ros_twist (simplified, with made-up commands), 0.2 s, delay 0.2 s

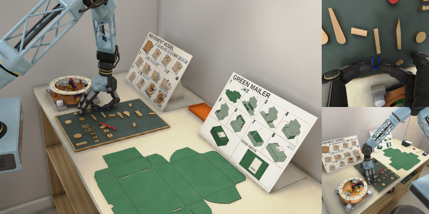R 500 400 17, -13 0 -99, -99 -1 13, 15, tips 0 -21 158, 30 95 176, 0 17 160, -30 95 176. Base. Camera 290 -1028 804, 29 83 -47, 95 -31 5

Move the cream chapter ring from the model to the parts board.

twist: {linear: {x: 0.000, y: 0.001, z: 0.083}, angular: {x: 0.00, y: 0.00, z: 0.00}}
gripper: {position: 0.016}
thumb: {thumb_x: 0.000, thumb_y: 0.000, thumb_z: 0.000}
index: {index_x: 0.000, index_y: 0.021, index_z: -0.010}
middle: {middle_x: 0.000, middle_y: 0.000, middle_z: 0.000}
ring: {ring_x: 0.000, ring_y: 0.026, ring_z: -0.013}
cmd_vel: {linear: {x: 0.000, y: 0.000}, angular: {z: 0.00}}
